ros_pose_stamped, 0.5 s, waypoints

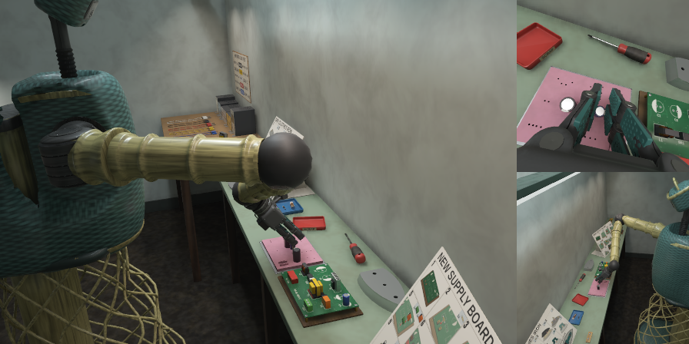R 644 -42 77, 63 3 -78, 5 -100 0, 16. Camera 344 -1323 778, 14 93 -34, 98 -18 -7
pose: {position: {x: 0.6437, y: -0.0420, z: 0.0771}, orientation: {x: -0.942, y: -0.023, z: -0.333, w: 0.009}}
gripper: {position: 0.0163}

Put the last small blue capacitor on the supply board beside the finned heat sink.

pose: {position: {x: 0.6620, y: -0.1233, z: 0.1254}, orientation: {x: -0.924, y: 0.185, z: -0.329, w: -0.066}}
gripper: {position: 0.0000}
